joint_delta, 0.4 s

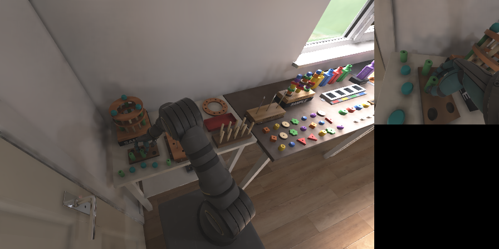R joints -18 44 -8 102 77 44 -94, 466 212 57, -29 24 -93, 64 77 0, 24, tips 13 21 104, 20 57 105, 5 59 105. Torso joints 576. Base. Camera 12 133 744, 61 -22 -76, -34 -94 0

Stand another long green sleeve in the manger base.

R500500500501500500499487t500505500i500491500m500492500 B500500500
